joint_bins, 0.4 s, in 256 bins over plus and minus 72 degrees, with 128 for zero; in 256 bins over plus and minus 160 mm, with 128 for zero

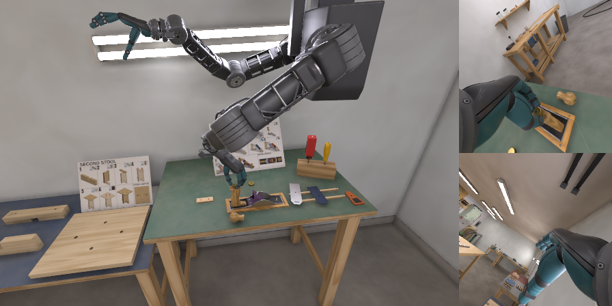R joints 67 -2 -43 78 1 -45 37, 720 126 699, 75 34 -57, 52 24 82, 96, tips 15 -12 123, 21 106 124, 4 106 125, -13 107 122. L joints 59 25 -102 86 88 -94 -139, 335 126 126, -3 0 -100, 90 -43 -2, 21, tips 15 -28 125, 21 -65 126, 4 -65 126, -12 -60 122. Torso joints 647. Base. Camera 254 862 680, 11 -87 -47, -99 -10 -5

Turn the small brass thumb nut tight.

128 128 128 128 128 128 128 255 128 128 128 128 128 128 128 128 128 128 128 128 127 130 130 128 130 130 133 66 128 128 128 128 129 128 128 128 128 128 123 128 128 128 128 128
